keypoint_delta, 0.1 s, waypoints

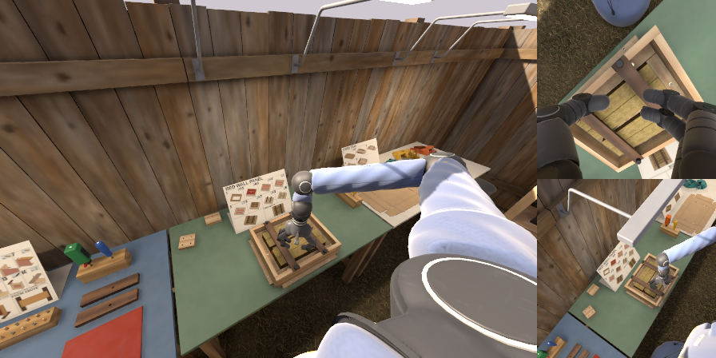R 123 754 480, -1 100 0, -96 -1 29, 47, tips 0 -37 159, 15 33 160, -15 33 160. Base. Camera 931, 0 60 80, 100 0 0

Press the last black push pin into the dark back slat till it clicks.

R519439556497500501506501499t500501500i500500500m500499500 B500501500
